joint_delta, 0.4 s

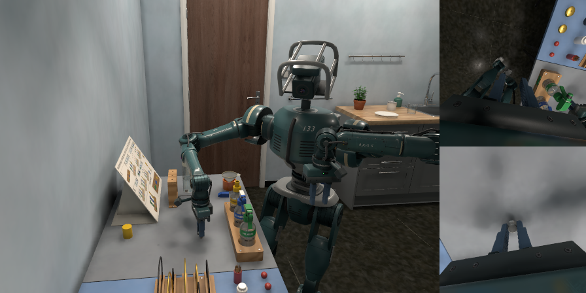R joints 71 42 -88 95 -105 80 89, 472 -192 32, 1 1 -100, -57 -82 -1, 18. L joints 119 57 -103 129 109 -89 114, 336 204 248, 0 0 -100, 70 -72 0, 32. Torso joints 444. Base. Camera 1259 517 753, -74 -58 -33, -62 79 1

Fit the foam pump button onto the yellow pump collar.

R522508514518520530504482 B500500500
